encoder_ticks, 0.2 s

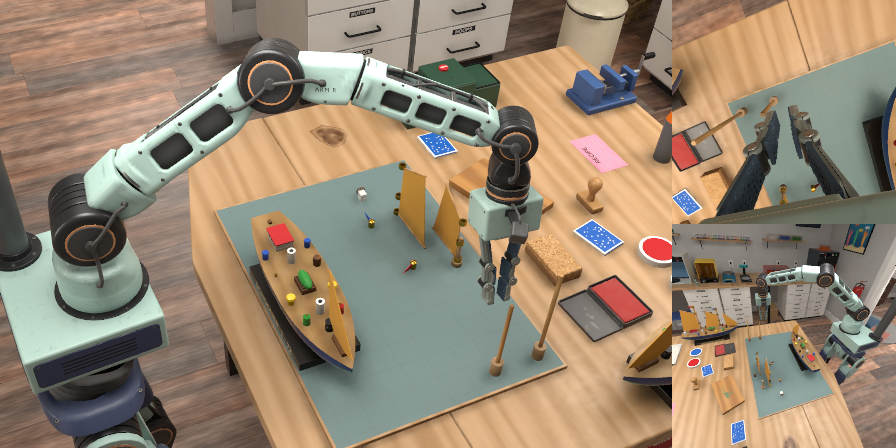R joints 10 48 -28 63 12 70 66, 593 -299 231, -3 -16 -99, -99 14 1, 16. Torso joints 444. Base. Camera -90 -999 1254, 35 64 -69, 89 -46 3
2159,2599,1734,2759,2183,2845,2797,16,444,0,0,2048

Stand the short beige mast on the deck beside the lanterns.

2187,2660,1741,2645,2195,2887,2811,16,444,0,0,2048
